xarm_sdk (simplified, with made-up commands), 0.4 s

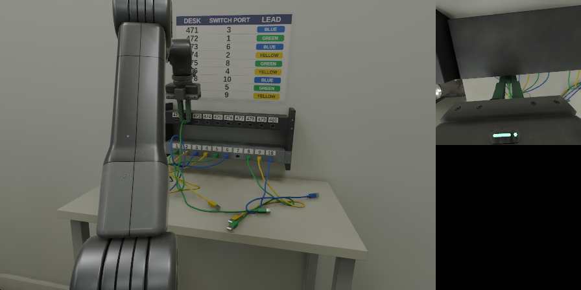R 605 336 1026, 19 7 -98, 34 -94 0, 12. Base. Camera -144 -243 1144, 84 50 -22, 51 -86 3
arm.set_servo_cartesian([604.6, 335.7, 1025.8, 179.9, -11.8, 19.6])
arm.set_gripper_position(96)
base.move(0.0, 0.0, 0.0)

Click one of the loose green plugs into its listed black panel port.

arm.set_servo_cartesian([608.3, 337.6, 1026.8, 180.1, -13.8, 19.6])
arm.set_gripper_position(1)
base.move(0.1, 0.0, 0.0)
